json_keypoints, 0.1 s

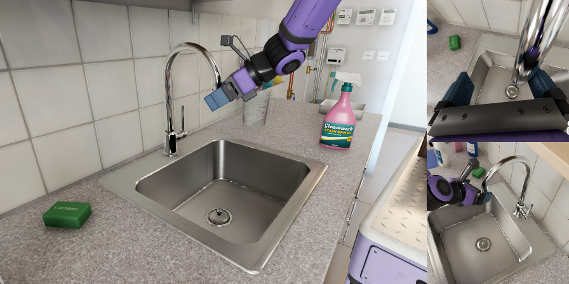R 369 -659 1145, 46 -68 -58, -83 -56 0, 94. Camera 821 -221 1298, -65 -64 -40, -71 71 1
{"arm": {"points": [314.3, -577.4, 1213.7, 416.5, -626.9, 1144.8, 322.2, -690.5, 1144.6]}}

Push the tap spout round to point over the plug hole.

{"arm": {"points": [309.2, -575.3, 1213.3, 411.5, -624.7, 1144.5, 317.2, -688.4, 1144.2]}}
